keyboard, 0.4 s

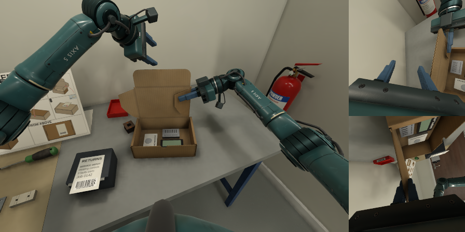R 28 324 486, -94 33 -7, 6 -3 -100, 8. L -75 171 533, 41 62 67, 5 72 -70, 60. Base. Head -4 41. Camera 1353, 0 66 76, 100 0 0

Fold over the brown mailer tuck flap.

R> x8 L> d6 f31 s41 k1 j1
